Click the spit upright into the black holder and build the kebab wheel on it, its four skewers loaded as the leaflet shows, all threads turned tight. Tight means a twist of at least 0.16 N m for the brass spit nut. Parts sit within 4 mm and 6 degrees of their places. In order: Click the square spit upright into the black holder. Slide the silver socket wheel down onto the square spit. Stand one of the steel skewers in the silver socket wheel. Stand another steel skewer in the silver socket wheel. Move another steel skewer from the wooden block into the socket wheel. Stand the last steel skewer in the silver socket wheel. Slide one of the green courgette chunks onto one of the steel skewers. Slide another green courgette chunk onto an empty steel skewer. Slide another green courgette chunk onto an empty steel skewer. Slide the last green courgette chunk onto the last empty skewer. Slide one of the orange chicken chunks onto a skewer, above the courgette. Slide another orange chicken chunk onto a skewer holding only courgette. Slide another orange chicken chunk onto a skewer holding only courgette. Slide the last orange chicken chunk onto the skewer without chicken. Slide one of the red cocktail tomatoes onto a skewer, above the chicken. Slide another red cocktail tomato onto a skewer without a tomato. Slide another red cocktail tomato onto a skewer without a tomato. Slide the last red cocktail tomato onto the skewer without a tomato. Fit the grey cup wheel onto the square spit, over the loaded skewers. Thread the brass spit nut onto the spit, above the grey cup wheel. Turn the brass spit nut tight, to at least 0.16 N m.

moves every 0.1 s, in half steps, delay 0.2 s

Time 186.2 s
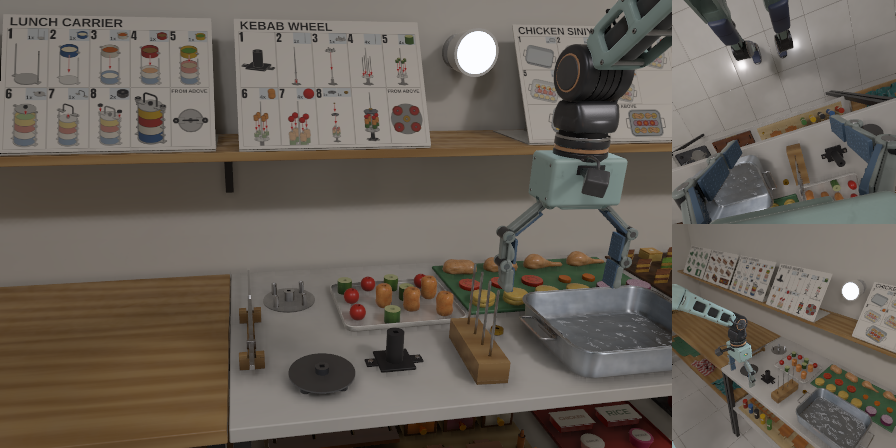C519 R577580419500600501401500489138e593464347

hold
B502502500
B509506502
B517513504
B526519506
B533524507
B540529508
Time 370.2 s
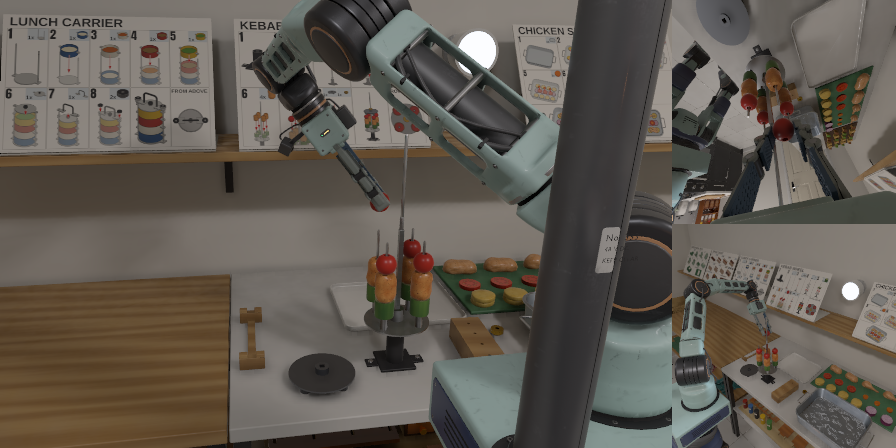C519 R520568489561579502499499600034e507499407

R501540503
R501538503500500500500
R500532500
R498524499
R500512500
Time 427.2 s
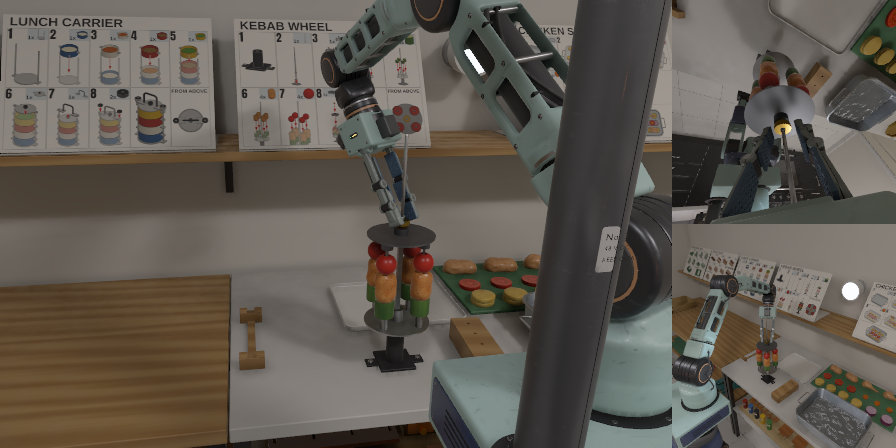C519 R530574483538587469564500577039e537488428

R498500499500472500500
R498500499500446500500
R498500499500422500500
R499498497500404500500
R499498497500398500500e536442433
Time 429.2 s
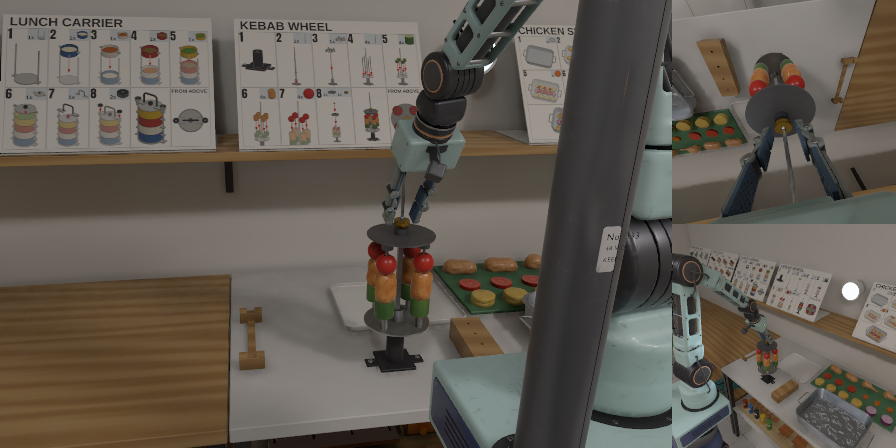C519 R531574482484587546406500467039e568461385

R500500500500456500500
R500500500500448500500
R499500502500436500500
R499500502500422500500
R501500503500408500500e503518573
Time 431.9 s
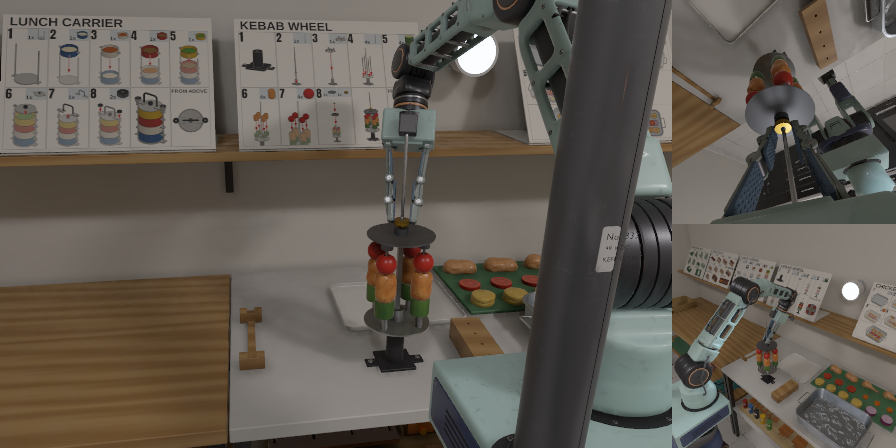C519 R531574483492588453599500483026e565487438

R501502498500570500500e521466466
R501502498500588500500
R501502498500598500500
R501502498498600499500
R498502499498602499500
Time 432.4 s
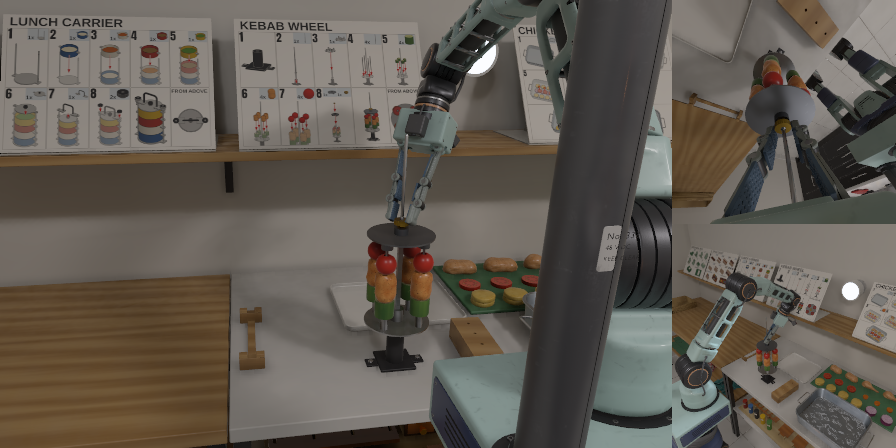C519 R531574483474588460584500446026e570480430

R498502499498598499500
R498502499498600499500
R498502499498598499500
R498502499498600499500
R498502499498596499500
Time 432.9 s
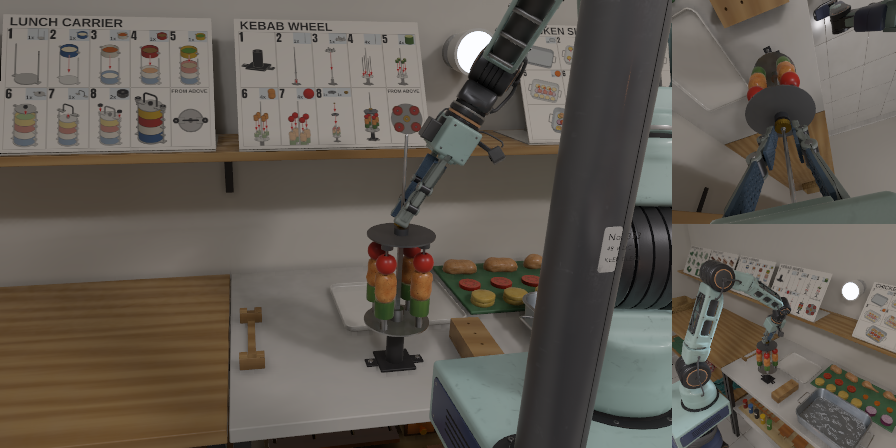C519 R532574482451587499505501400026e572467407

R498502499497584501500
R498502499497568501500
R499502502497556501500
R499502502499548502500
R499502502499540502500
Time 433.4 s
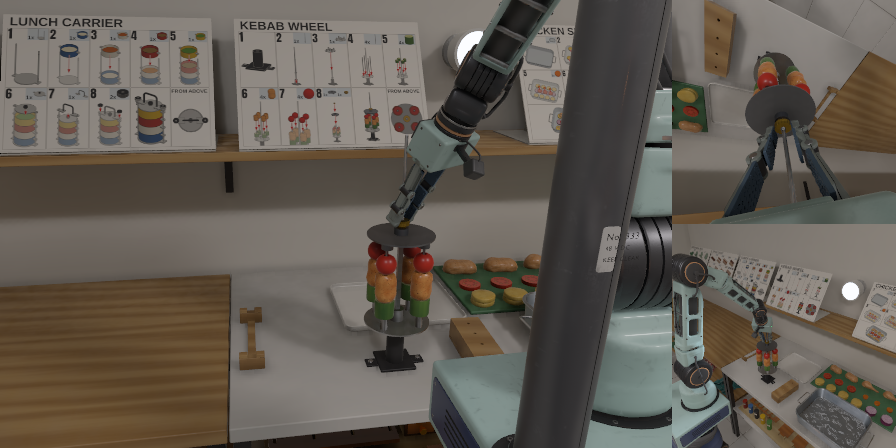C519 R531574482469587538424501435026e569461388

R499502502499536502500
R497502501499538502500
R497502501499540502500
R497502501499542502500
R497502501499546502500
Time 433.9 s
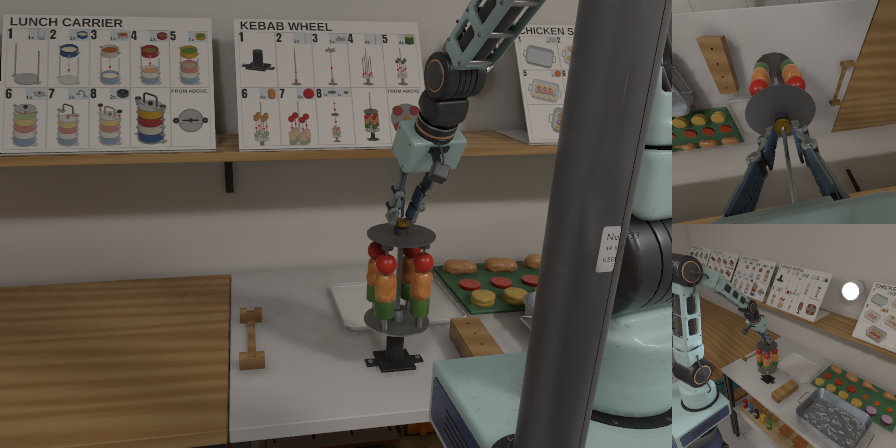C519 R531574482485587547405500469026e568461385

R497502501499556502500
R499502502499570502500
R499502502499584502500
R498502503499596502500
R498502503500602500500e437532569
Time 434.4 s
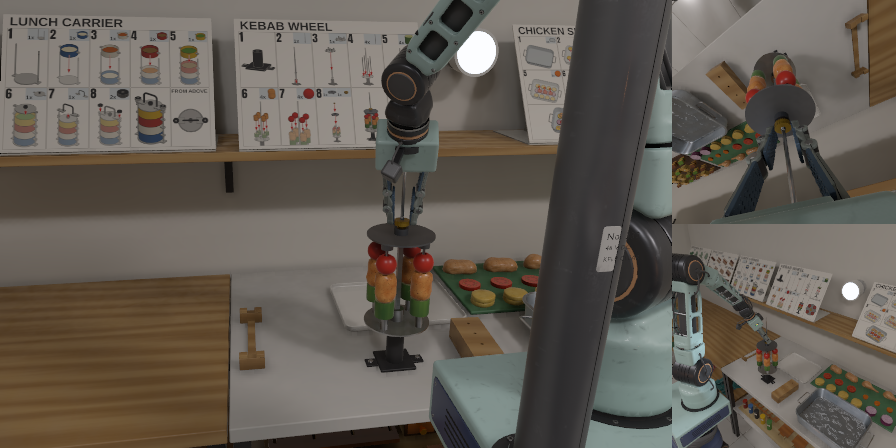C519 R531574482505587549401500511026e562462389

R498502503502602501500
R498502503502604501500
R499502502502602501500
R501502503502598501500
R501502503502592501500
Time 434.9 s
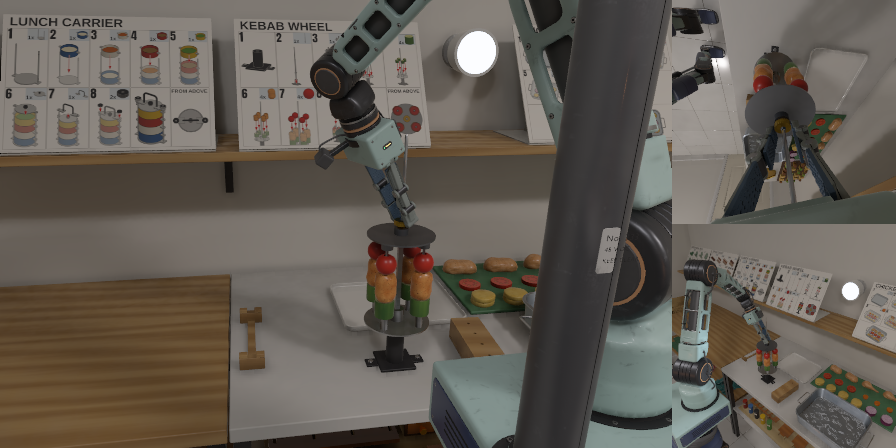C519 R530574482544587522455500590026e546471406

R499502502502568501500
R499502502501542503500
R500502500501520503500
hold
R500502500
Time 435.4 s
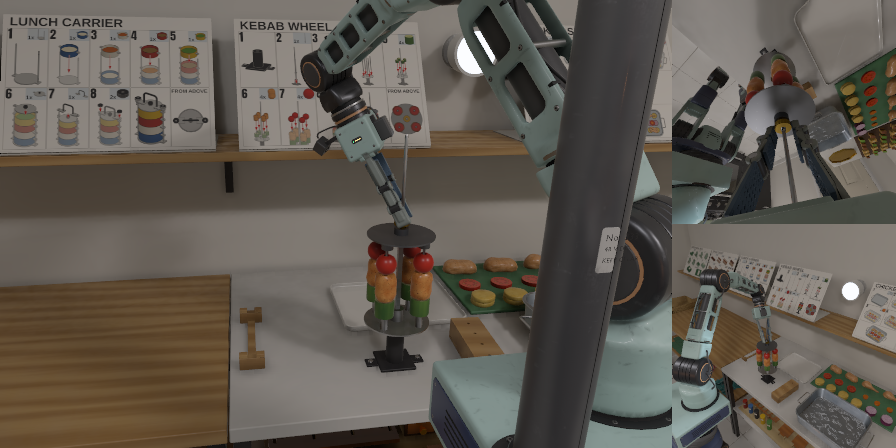C519 R530574483548587491520499598026e537481420

R500502500500502500500
R500502500500504500500
R500502500500508500500
R500502500500512500500
R500502500500516500500
R500502500500516500500
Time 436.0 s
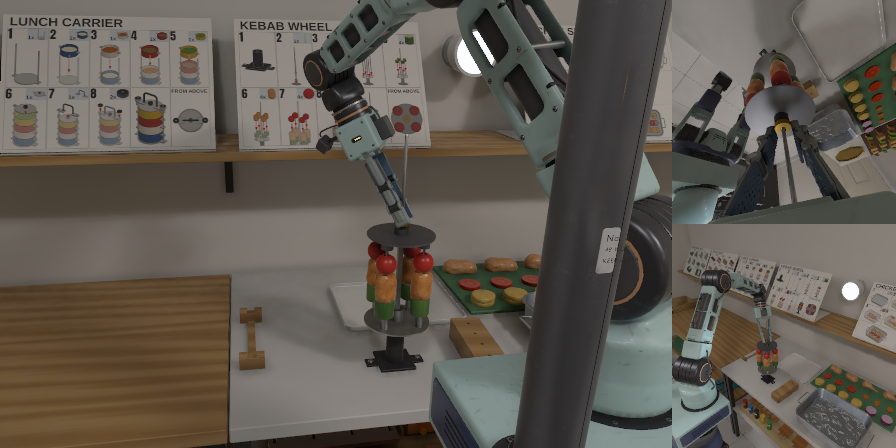C519 R530574483547588488526500596026e537482420

hold
hold
R500502500502508501500
R499502502500514500500
R499502502500516500500
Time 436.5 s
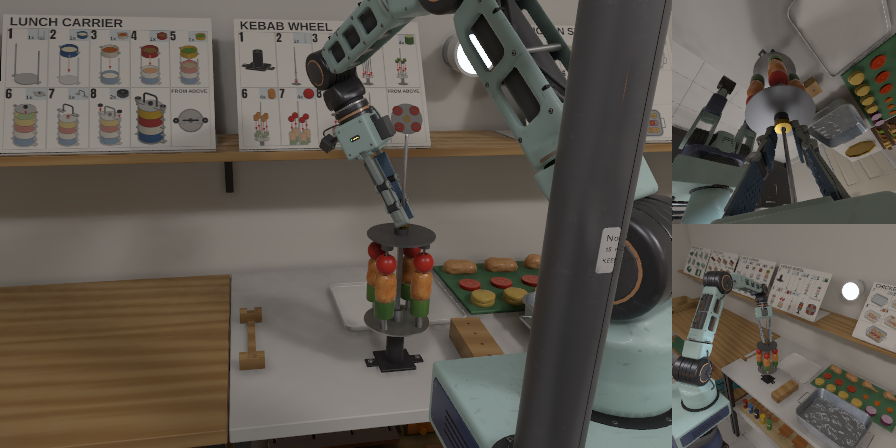C519 R530574483546587484535500594026e537483422

R500500500500514500500
R500500500502510501500
hold
hold
R500500500500506500500
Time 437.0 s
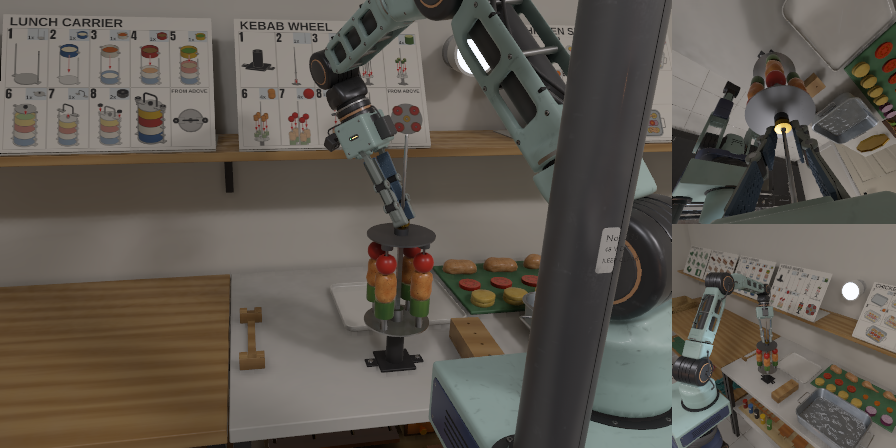C519 R530574483543588479545499589027e537485424

R502500501500512500500
R502500501500514500500
R500500500500514500500
hold
hold
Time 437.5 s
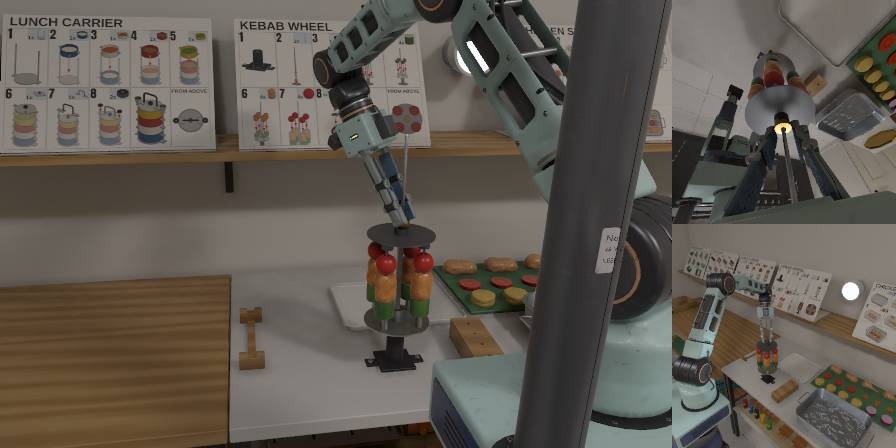C519 R530574483542588476551499586027e537486425

R499500502500506500500
R499500502500512500500
R500500500500516500500
R502500501500514500500
R502500501500508500500
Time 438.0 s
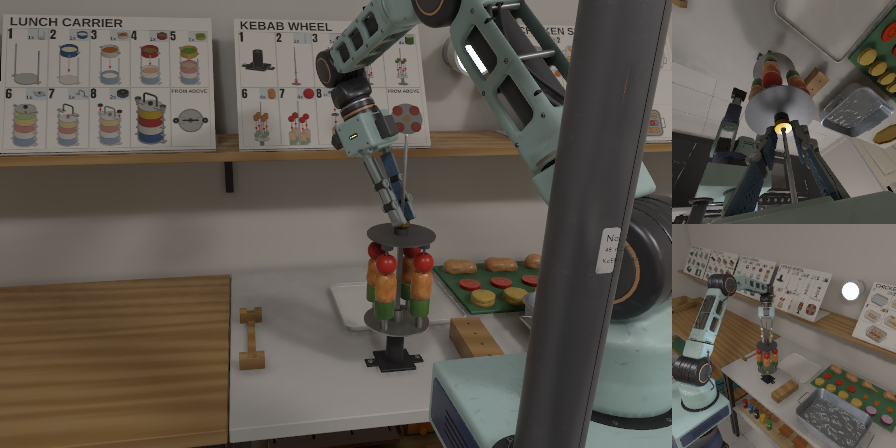C519 R530574483540588473557499582026e537487426

hold
hold
R500500500500506500500
R500500500500512500500
R502500501500514500500
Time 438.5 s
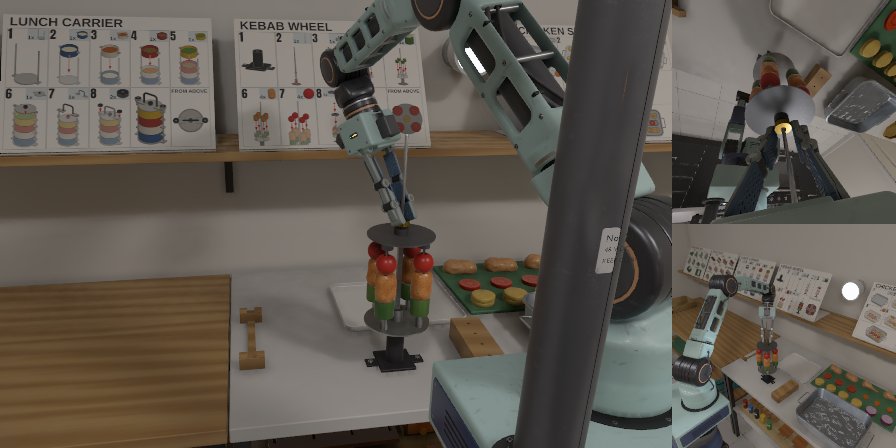C519 R530574483538588470563499578026e537487427

R502500501500514500500
R500500500500510500500
hold
hold
R499500502500502500513
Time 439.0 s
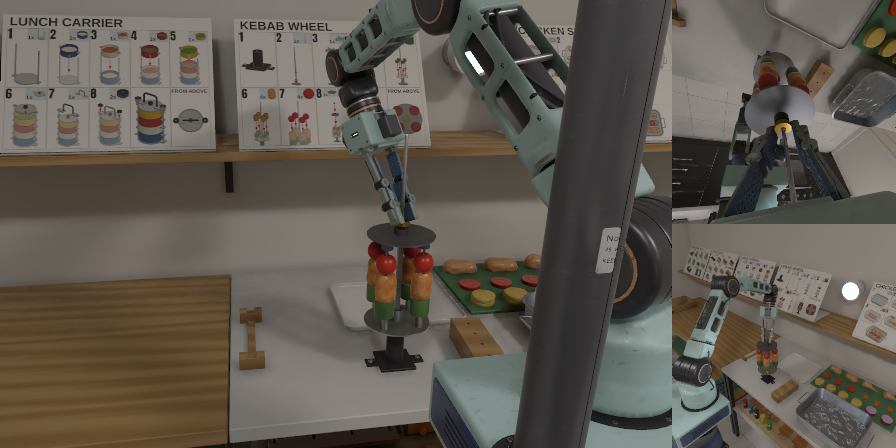C519 R531574483534588466570500572026e537489429

hold
hold
hold
hold
hold
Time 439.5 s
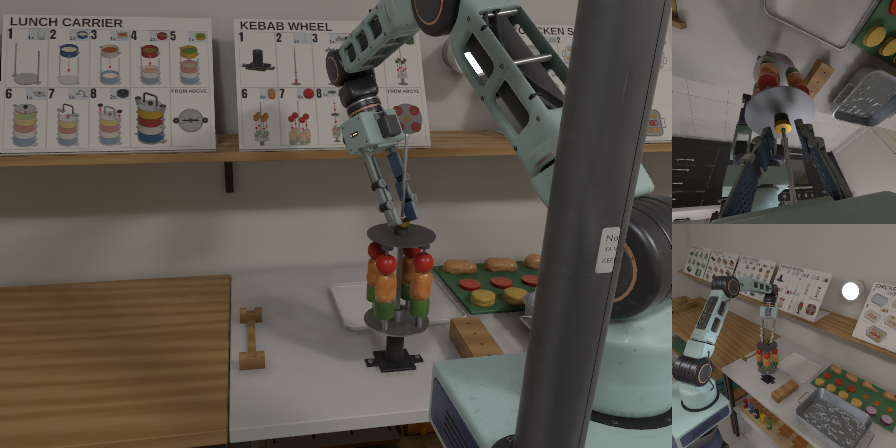C519 R530574483534588466570500571039e537489429

R495486504
R487470513502498501500
R470452526506492506500
R452442534510484511500
R435450535512474515500
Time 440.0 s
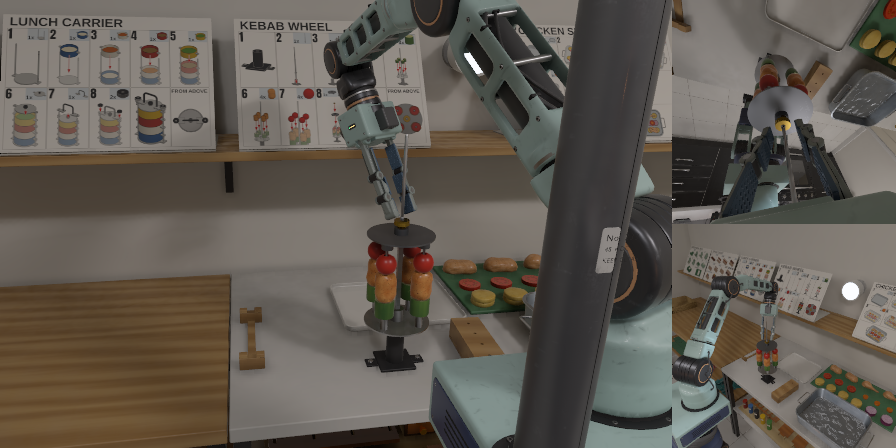C519 R528570485534588467570500572039e537489429

R425468533514466519500
R427494522513466517500
R441514510511470516500
R465524504507480511500
R487522501503490507500
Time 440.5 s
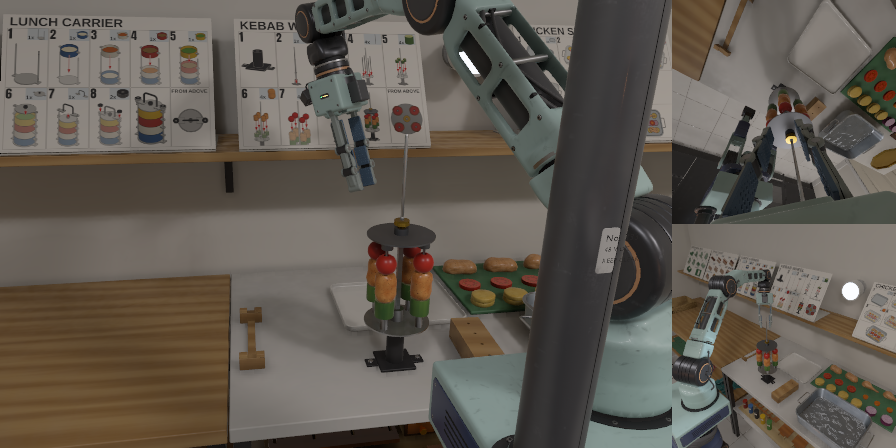C519 R511561493527595486548500587039e535489427

R497516501
hold
hold
hold
hold
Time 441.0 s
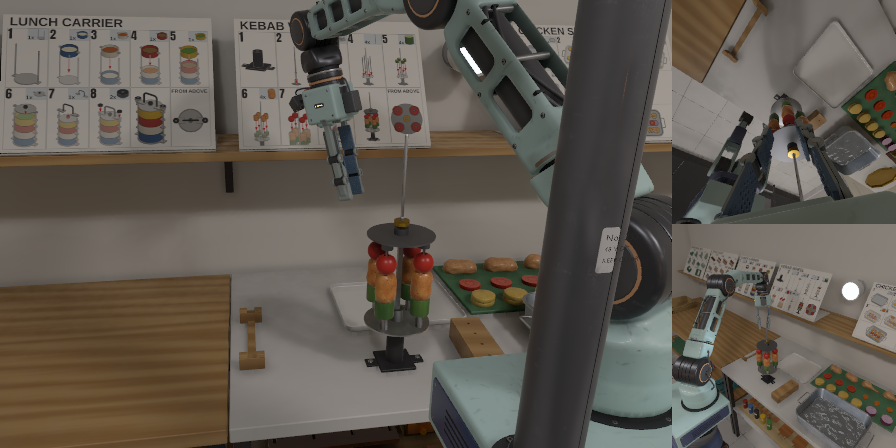C519 R508565493523597489542500591039e534487426

hold
hold
hold
hold
hold
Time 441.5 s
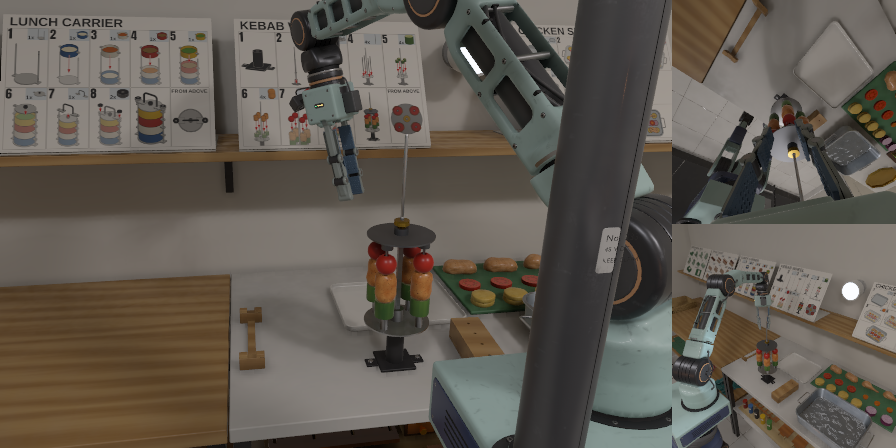C519 R508565493523597489542500591039e534487426

hold
hold
hold
hold
hold
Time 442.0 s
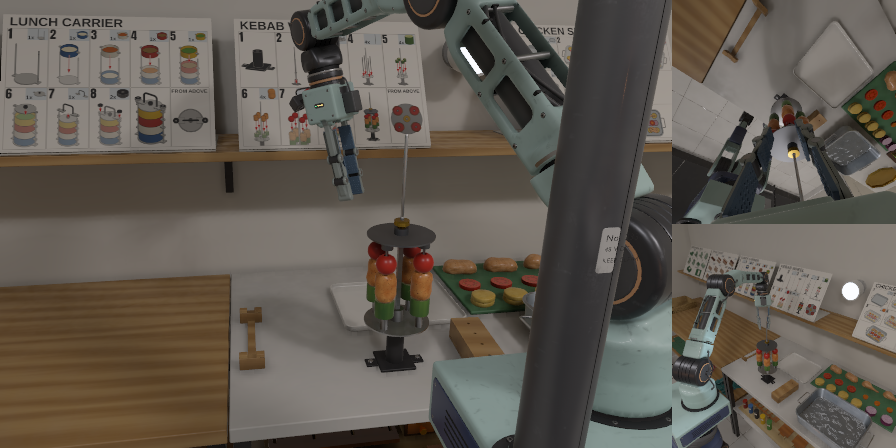C519 R508565493523597489542500591039e534487426

done
